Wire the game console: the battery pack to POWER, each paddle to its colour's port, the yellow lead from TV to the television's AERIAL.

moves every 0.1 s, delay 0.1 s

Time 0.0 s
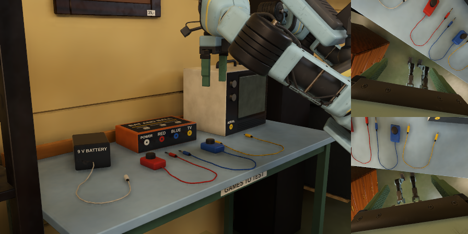C512 R588535581501600500548500588110e643500631 L531531505500600501547500588110e546503435

hold
B502502497
B506508490
B512516480
B518523471
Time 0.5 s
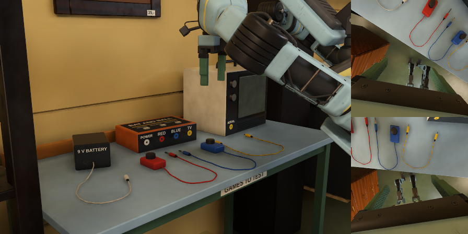C512 R587535581501600499550500586110e643500630 L528531508499600501550500587110e540503437

B522527465
B525530461
B525530461
B523528463
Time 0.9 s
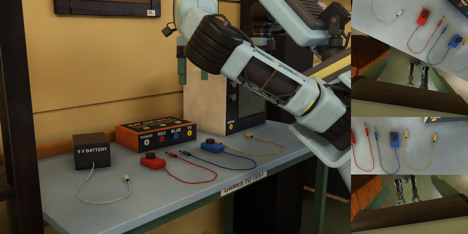C512 R579535584501600499561500579110e642500625 L511531519500600501561500580110e517503446

B520524468
B515519475
B509512485
hold
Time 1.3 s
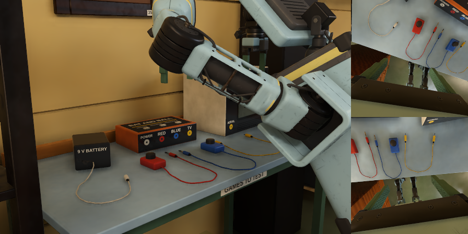C512 R576535585501600499566500575110e641500622 L504532525500600500566500575110e503503453

hold
hold
hold
hold
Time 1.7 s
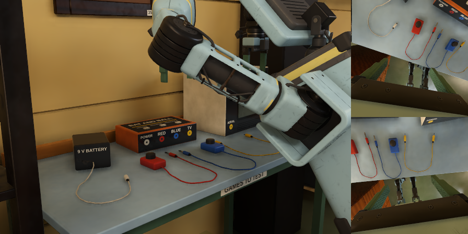C512 R577535586501600499566500575110e642500622 L505531525500600501566500576110e503503453

hold
hold
R500501500500500500494 L500501500500500500497
R496505501501500501500 L497505499501501501500
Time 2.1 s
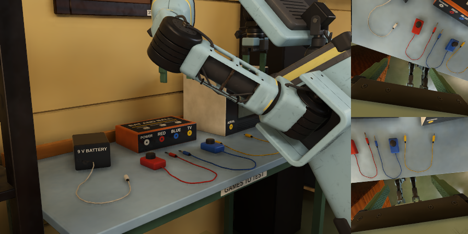C512 R576535586501600500566500575104e642500622 L504532525500600501566500575107e503503453

R490512503502501503482 L493510498502503502490
R481522506504502505500 L487520496503505503500
R473531508507503508476 L482529495504507505489
R468537510508503509500e488510502 L477536494506509506500
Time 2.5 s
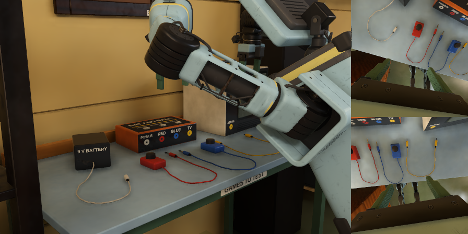C512 R567546589492599508568500573066e638503623 L498542523494600506572500569087e501508448

R466540511508503510473e487510501 L475540493507510506489
R466541511509503510500 L474541492507510506500
R466541511509503510472 L474541493508510506489e499525474
R465540511509503510500 L475540493508510506500
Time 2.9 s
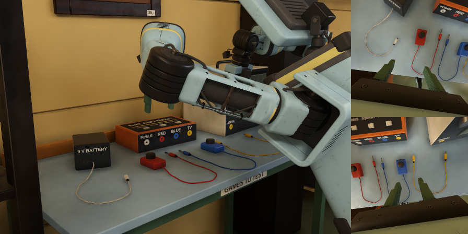C512 R554562593481596520571500570030e631508623 L488558521488598517581500559064e499520437

R466540511510503510477 L476540493508511505489
R468538510509503510500 L475541493508511505500
R471533509508503509491 L475540493509510505488
R479524507506502506500 L476540494509510505500
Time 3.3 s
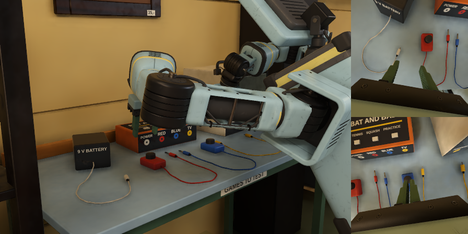C512 R539580598469588535575500567000e621516622 L476578517484593534590500543041e500532426

R487515504504501504500 L477540494509510504492e507517482
R494507503 L478536494508509503500
L481531494507507503497
L487522496505505502500
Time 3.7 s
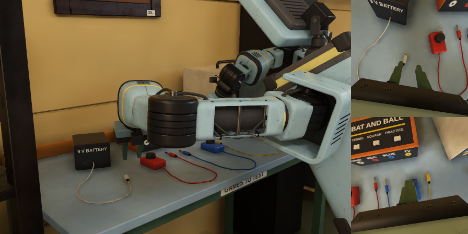C512 R537583599467587538575500566000e618518621 L467594515485588545595500531030e502539420

L492513497504503501500
L496506499
hold
hold
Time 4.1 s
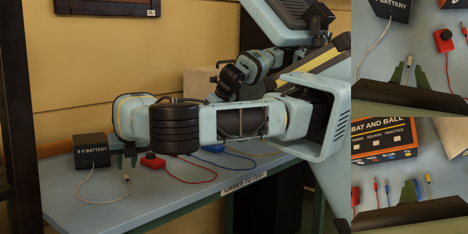C512 R537583599467587538575500566000e618518621 L465596515486587548596500529030e503540418

hold
hold
hold
L501500501
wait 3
L499505504500500500496
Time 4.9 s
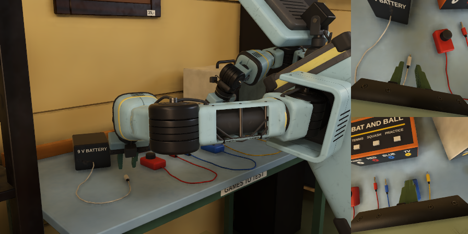C512 R537583599467587538575500566000e618518621 L465596515486587548596500529030e503540419

L498511507500500500492
R499500500 L497519510500499500500
L497525511
L499522507500499501500
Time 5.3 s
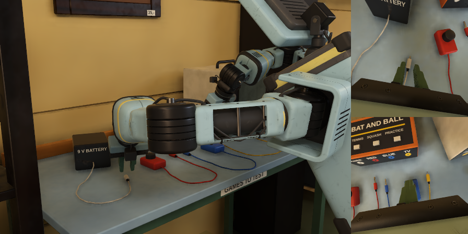C512 R537583599467587538575500566000e618518621 L465602518485587548595500530022e500542423

L499515502
L500510500500500500500
L500507499e499498502
hold
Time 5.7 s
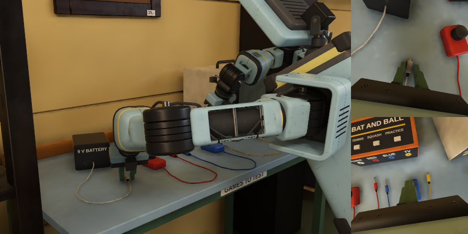C512 R537583599467587538575500566000e618518621 L464608519485586548595500531022e500543424

hold
hold
L500503500500500500478
R500500500
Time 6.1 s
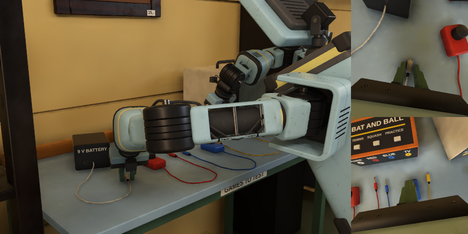C512 R537583599467587538575500566000e618518621 L464608519484586548595501530014e500542424

hold
hold
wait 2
R495499503 L500497500
R489497508501498501500 L500489501
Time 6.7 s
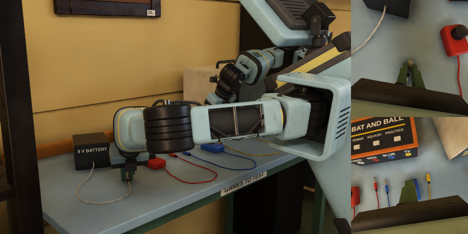C512 R536583600467587538575500566000e618518621 L464608519484586548595500530012e500542424

R480494514503496502500e496499497 L501474506500499500500
R471492520504494504500e495498496 L504463512499497500500
R464492524504492505500 L507458520499496500500
R460494527504491505500 L508459526500495500500
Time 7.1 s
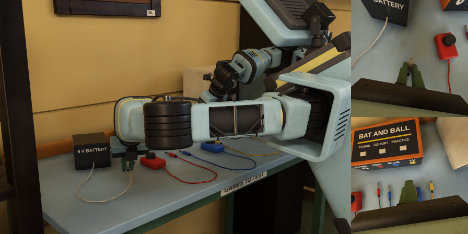C512 R527580607461583539570500571000e616518620 L466596523483587547594500533012e499538427

R458496528504491505500 L509462533500494500500
R457497528504491505500 L511468537500494500500e491482532
R458500528504491506500 L513477542500494500500e491482539
R458503528504491506500 L515486546500494500500e492486544
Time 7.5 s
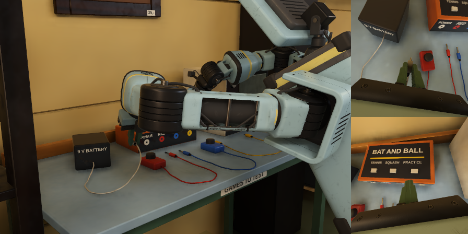C512 R508578619450578537560500580000e609524617 L470580538479587545591500542012e496531441

R459507527504491506500 L516494549500495500500e494489547
R463511524503492506500 L515499549501495500500
R474516517502495505500 L515505549501494501500
R486521509501497503500 L515512547501494501500
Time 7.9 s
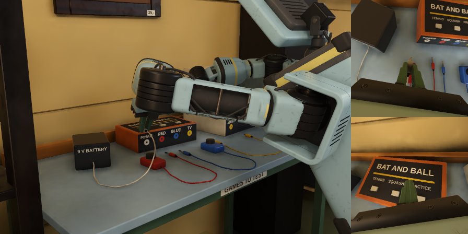C512 R492582631440572535550500587000e602534612 L477578559475586544587500549012e494527462

R494518503 L513524540500494500500e503506544
R498513501 L510534531500494500500e503511536
R500511500 L507540522501495500500e503516528
R500510500 L504539515501496500500
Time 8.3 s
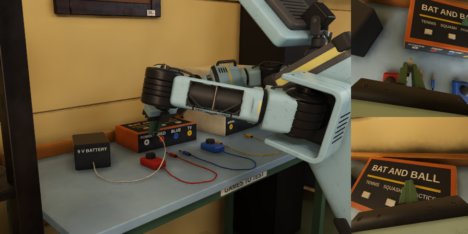C512 R490589632438571534548500588000e600537612 L483592577471586541582500558012e496532479

R500514499 L500528511500497500500
R500518500 L495513510
R501519500 L496505506
hold
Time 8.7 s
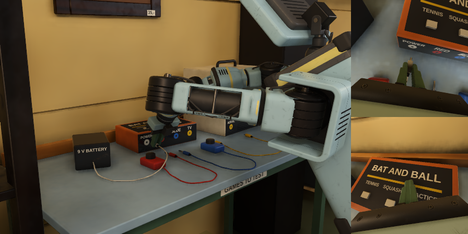C512 R489589632436569535548501588000e601538612 L483599580470586540580500560012e497536484

hold
hold
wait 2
L497502502
L496503502
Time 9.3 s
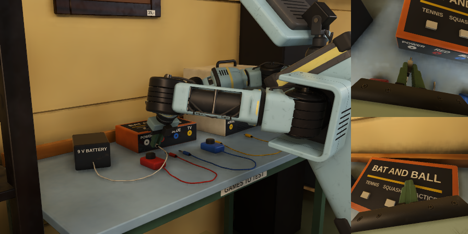C512 R489589632436568535548501588000e601538612 L483600580470586540580500560012e497537484

hold
hold
L495501506500499500500
L492501510
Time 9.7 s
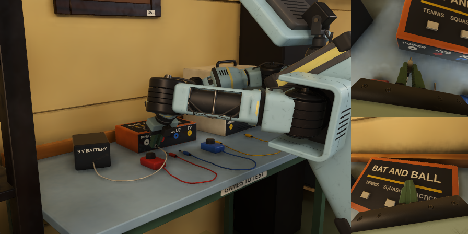C512 R489589632436568535548500588000e601538612 L482600581469586540580500561012e497537485

L491501512
L490500512
L490500511501500500500
L491501511
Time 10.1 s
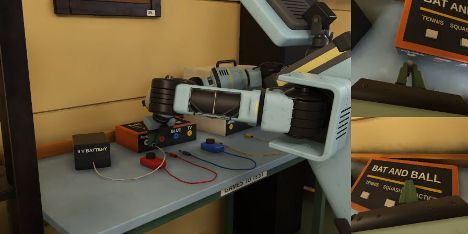C512 R489589632436568535548500588000e601538612 L478600585469586540579500561011e499538489

L491501511
R501520501 L491500512
L492501511501500501500
hold
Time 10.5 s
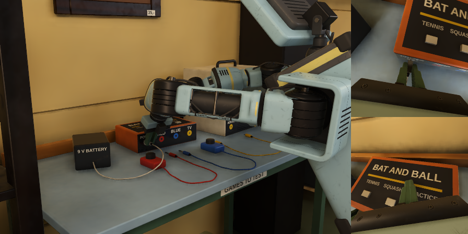C512 R490589632436568535548500588000e601538612 L476600587470587539579500561012e500539492

hold
L496500507
hold
L497501506
L498501504e500495500
L499501503e499497499
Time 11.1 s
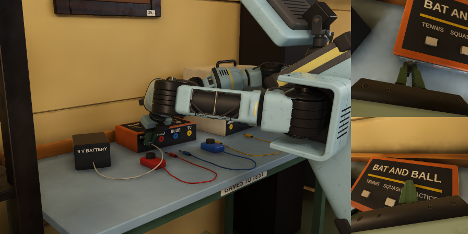C512 R490589632436568535548500588000e601538612 L476600587469586540579500561012e500538492

L501501502e499499498
hold
L501501502
hold
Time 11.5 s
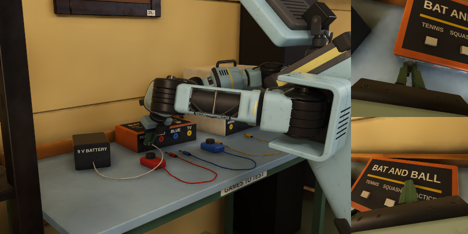C512 R489589632436568535548501588000e601538612 L476600587468586540579500561012e500538491

hold
L501501502500500500518
hold
hold
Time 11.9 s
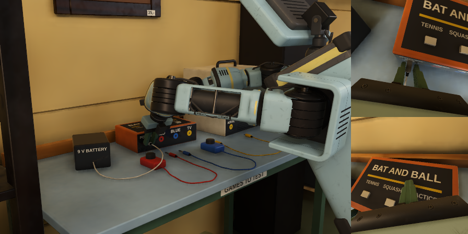C512 R490589632436568535548501588000e601538612 L477600588468586541579500561030e500538491

hold
hold
hold
hold
L500497499
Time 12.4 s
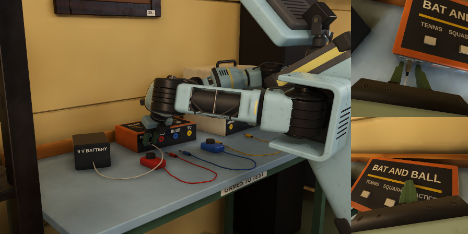C512 R489589632436568535548501588000e601538612 L477600588468586541579500561030e500538491

L504491495
L513487488
L523488480499499499500
L531494474499498499500e494486477
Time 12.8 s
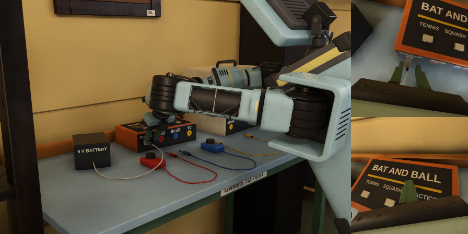C512 R489589632436568535548501588000e601538612 L481595583468586541579500561030e498534485

L536500472499497499500
L536504473
L532503476499498499500
L523504483
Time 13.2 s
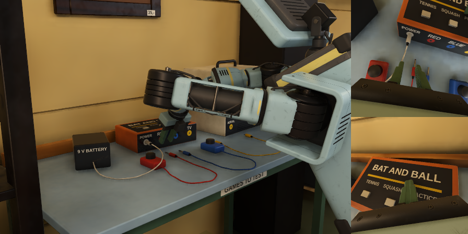C512 R489589632436568535548501588000e601539612 L497594571468586539577500564030e496531476

L514503490499499500500
L506503496e500497499
Le501497502
hold
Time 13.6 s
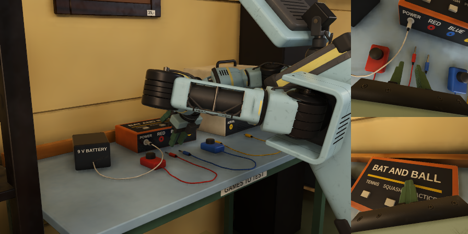C512 R490589632436568535548501588000e601538612 L503594566467586538576500565030e496530476

hold
L497504505500500499497
L496508509500499499493
L494514516500498500500
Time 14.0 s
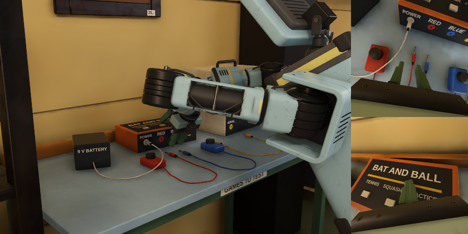C512 R489589632436568535548501588000e601538612 L502595567467587538576500565023e496531477

L492519522500498500500
L493524519500498499500
L495524513e503511514
L497519507500499500500
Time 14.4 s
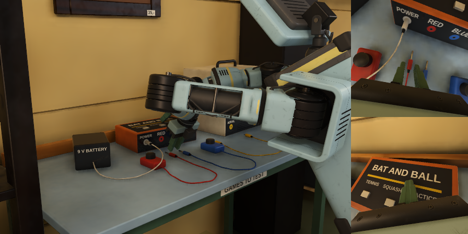C512 R489589632436568535548501588000e601538612 L500605575467587537574499568023e497537485

L498513503
L499510502
L498507501
L498506501500500500476
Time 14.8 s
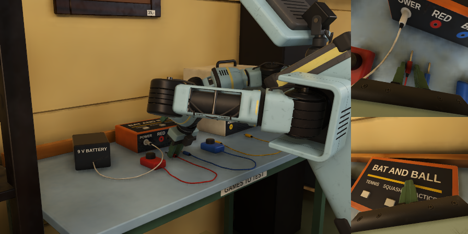C512 R490589632436568535548500588000e601538612 L500608576466586537573500568023e498538486

hold
hold
hold
hold
